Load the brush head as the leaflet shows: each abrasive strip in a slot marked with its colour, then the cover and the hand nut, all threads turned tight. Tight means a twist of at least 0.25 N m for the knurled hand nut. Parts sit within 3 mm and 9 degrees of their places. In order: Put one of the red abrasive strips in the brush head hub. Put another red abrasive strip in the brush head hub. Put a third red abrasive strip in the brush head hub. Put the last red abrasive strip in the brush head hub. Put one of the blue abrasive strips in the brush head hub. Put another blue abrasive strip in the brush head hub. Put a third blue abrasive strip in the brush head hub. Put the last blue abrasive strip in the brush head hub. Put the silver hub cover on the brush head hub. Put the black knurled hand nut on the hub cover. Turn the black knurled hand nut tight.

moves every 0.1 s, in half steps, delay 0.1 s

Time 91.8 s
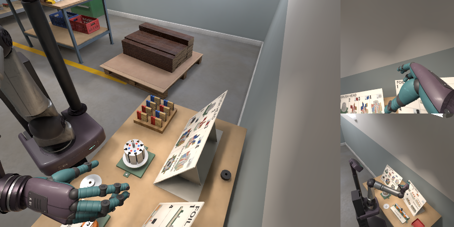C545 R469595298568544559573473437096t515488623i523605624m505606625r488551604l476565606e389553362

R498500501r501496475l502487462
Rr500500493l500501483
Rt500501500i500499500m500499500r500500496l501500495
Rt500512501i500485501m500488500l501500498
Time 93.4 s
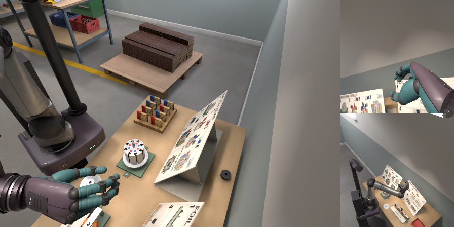C545 R469595298568544559573473437034t515522624i524570625m506571625r490540566l479539560e389553362

R496500502t500503500i500498500m500498500r500500499l501500500
Rt500501500i500501500m501500500r500501500
Rt500498500m500502500r500500501l500500501
Rt500498500r500500501
R498498501m500501500
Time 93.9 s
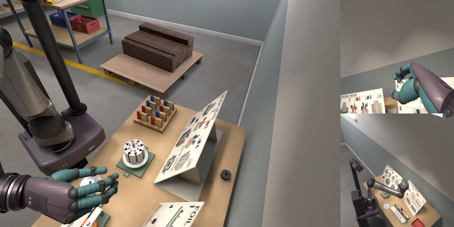C545 R469595298568544559573473437029t515525624i524569625m506569625r490540566l479539560e389553362

R498494501
R498486501e500488500
R498476501e500476500
R498466501e500464500
R498458501e500456500
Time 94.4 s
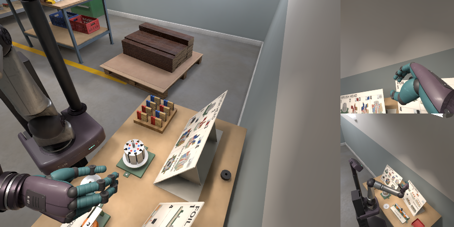C545 R469592298568544559573473437030t515524624i524569625m506570625r490540566l478539560e389550362

R498448501e500450500
R496440502e499446503
R496434502e499444503
R496434502e499444503
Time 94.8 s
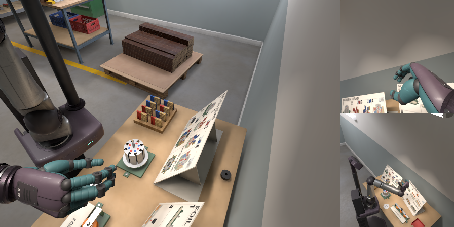C545 R469584298568544559573473437030t515524624i524569625m506570625r490540566l478539560e388542363

R498436501e499444503
R498440501e500446500
R498446501e500446500
R498446501e500446500
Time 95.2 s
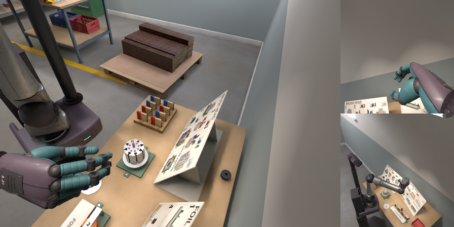C545 R469573298568544559573473437030t515524624i524569625m506570625r490540566l478539560e388532363

R498446501e500446500
R498446501e500446500
R498446501e499446498
R498444501e500446500
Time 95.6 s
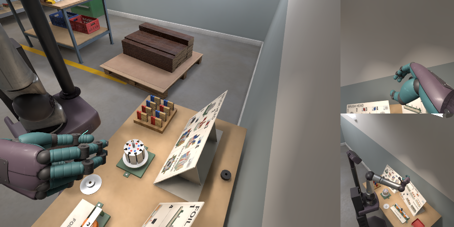C545 R469566298568544559573473437030t515524624i524569625m506570625r490540566l478539560e388526363

R497446499e500446500
R497446499e502446499
R498444501e500446500
R496444502e500446500
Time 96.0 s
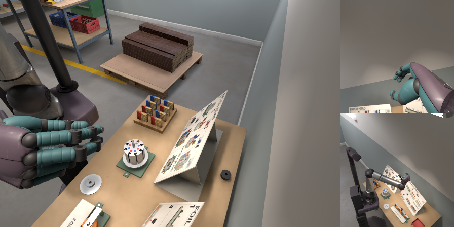C545 R469556298568544559573473437030t515524624i524569625m506570625r490540566l478539560e388515363

R496446502e500446500
R496446502e500446500
R498446501e500446500
R498444501e500446500
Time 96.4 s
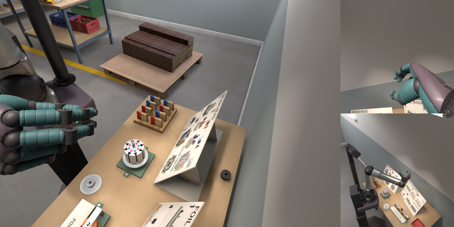C545 R469547298568544559573473437030t515524624i524569625m506570625r490540566l478539560e388506363

R498446501e500446500
R498446501e500446500
R498448501e500446500
R498448501e500446500
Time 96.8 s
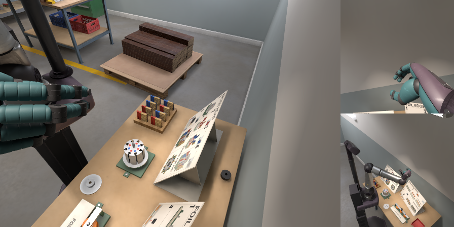C545 R469538298568544559573473437030t515524624i524569625m506570625r490540566l478539560e388497363

R498446501e500446500
R496444502e500446500
R496444502e500446500
R496444502e500446500
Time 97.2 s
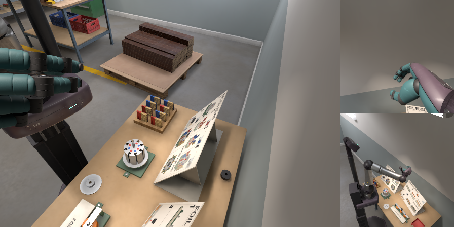C545 R469529298568544559573473437030t515524624i524569625m506570625r490540566l478539560e388488363

R498444501e500446500
R498448501e500446500
R498454501e501446497
R498462501e502450495
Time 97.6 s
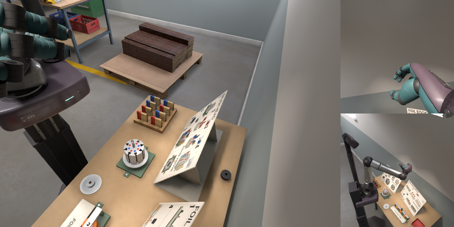C545 R469521298568544559573473437030t515524624i524569625m506570625r490540566l478539560e388481363

R498472501e501462497
R498482501
hold
R496496502
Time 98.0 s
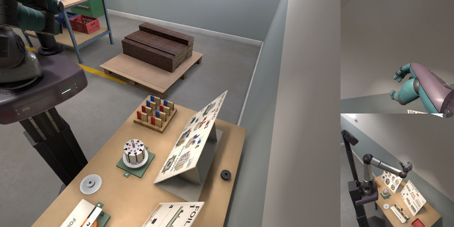C545 R469516298568544559573473437030t515524624i524569625m506570625r490540566l478539560e389474362

hold
hold
hold
B499501500
B494505500
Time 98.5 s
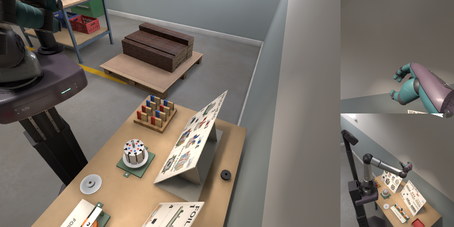C545 R469516298568544559573473437030t515524624i524569625m506570625r490540566l478539560e389474362

B485512500
B475520500
B465527500
B458534500
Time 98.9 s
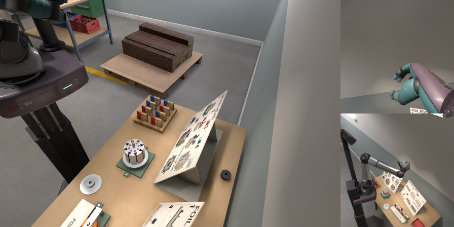C545 R466516309568544559573473437030t515524624i524569625m506570625r490540566l478539560e386474375

B453538500
B450540501
B449540501
B451540500
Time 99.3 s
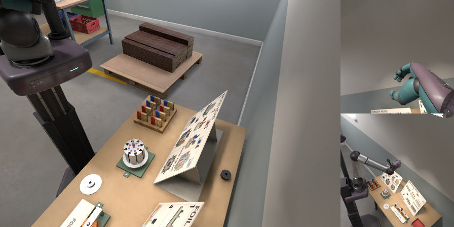C545 R462516337568544559573473437030t515524624i524569625m506570625r490540566l478539560e382474401

B454537500
B460532500
B467526500
B476519500
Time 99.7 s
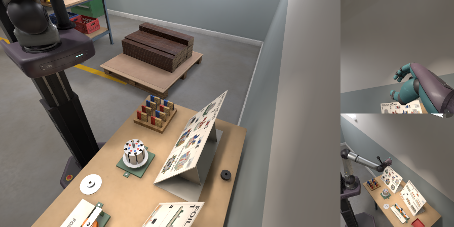C545 R459516358568544559573472437030t515524624i524569625m506570625r490540566l478539560e379474419

B486511500
hold
hold
hold
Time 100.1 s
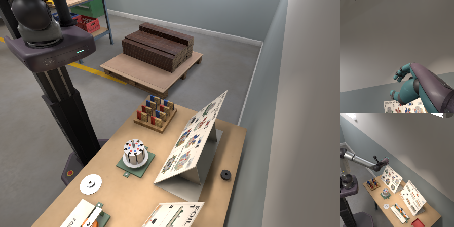C545 R458516363568544559573473437031t515524624i524569625m506570625r490540566l478539560e378474427

hold
hold
hold
hold
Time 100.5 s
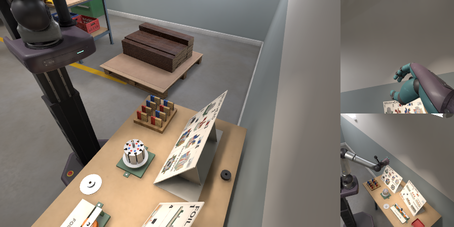C545 R458516363568544559573473437031t515524624i524569625m506570625r490540566l478539560e378474427

hold
hold
R498504501
R501516502500500504500
R507538501500500513500
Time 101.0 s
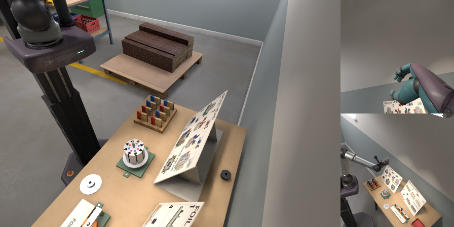C545 R458517363567545559573473437031t515524624i524569625m506570625r490540566l478539560e378474427

R512566501500500522500
R516596501498498532500
R515624504495496540500
R512650505492494548500
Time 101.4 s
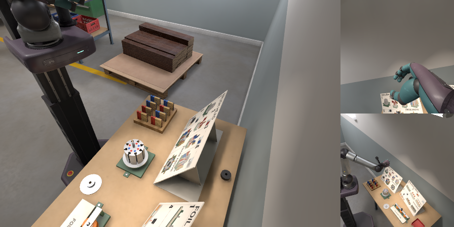C545 R461531363559555559577484438031t515524624i524569625m506570625r490540566l478539560e380475424

R505670511488492557500
R496686515482486562500
R486696518474480566500e531514449
R475702521466474568500e535518445
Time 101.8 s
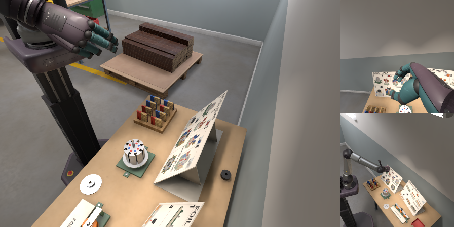C545 R460558364537573557582504443031t515524624i524569625m506570625r490540566l478539560e383476418

R467698518459466567500e540522445
R460690519453456563500e550526447
R463678516448446557500e555530449
R469664513443438548500e560534450
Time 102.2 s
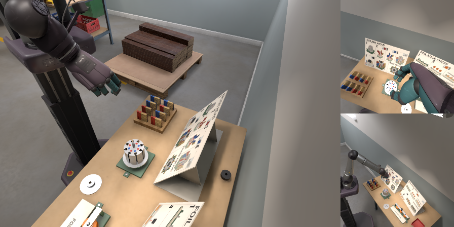C545 R454592367496591542587524457031t515524624i524569625m506570625r490540566l478539560e390480409

R482648513441428538500e564536453
R500632518440420527500e567540456
R521618525444412517500e569544459
R544604541449408505500e571548463
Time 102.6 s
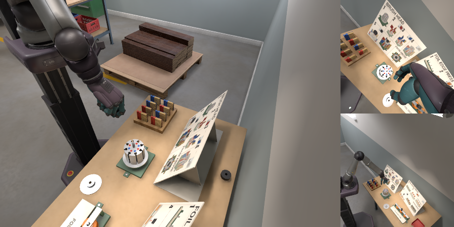C545 R451619368465594496593534489031t515524624i524569625m506570625r490540566l478539560e403487398

R560592560457404494500
R572580583465404484500
R576570605475406477500e565552479
R574558624486408471500e562552481
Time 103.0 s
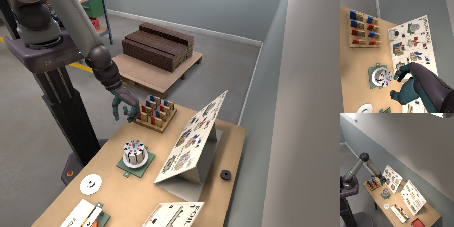C545 R461632376479591464591532527031t515524624i524569625m506570625r490540566l478539560e412493395

R568548638494414470500e556552484
R555536649502420468500e552548488
R542528651507428470500e547546491
R529518646510436471500e540542491
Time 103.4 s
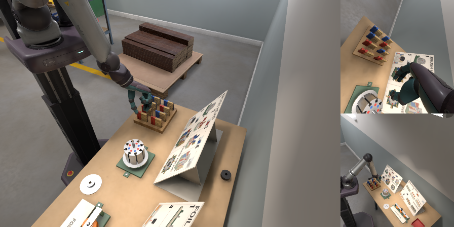C545 R473640398514590458572520567031t515524624i524569625m506570625r490540566l478539560e422502393

R518510632514446473500e536538491
R507504615514454478500e528532493
R500500591514464482500e522526494
R497498566510474488500
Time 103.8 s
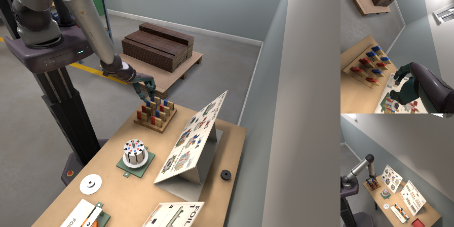C545 R478642422540588474548504588031t515524624i524569625m506570625r490540566l478539560e430509393

R495498540507486492500
hold
hold
hold
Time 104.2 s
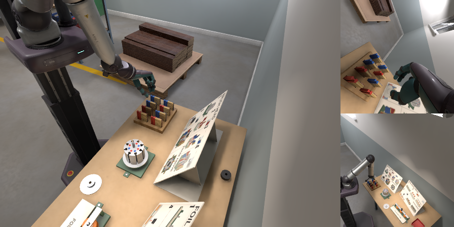C545 R478642427544587479542500591031t515524624i524569625m506570625r490540566l478539560e431510392

hold
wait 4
R496512493t500501500
R498530483t500507499i500497499m500497499r500500499l501500499
R504562471501500502500t500503500i500497500m500497500r500501500l501500500
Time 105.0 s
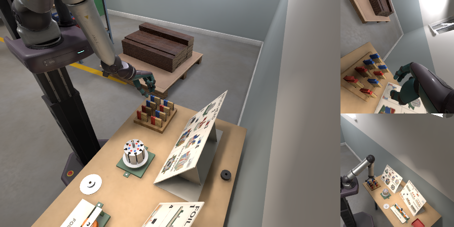C545 R478643426544587479542500591029t515526624i524569625m506569625r490540566l478539560e432512391

R512590461t500507499i500497500m500497499r500500499l500500499
R522608458t500499501m500499501r500500501l500500501
R531610463t500505499i500498499m500498499r500500499l500500499
R529592473t500497501i500500501m500500501r500500501l500500501
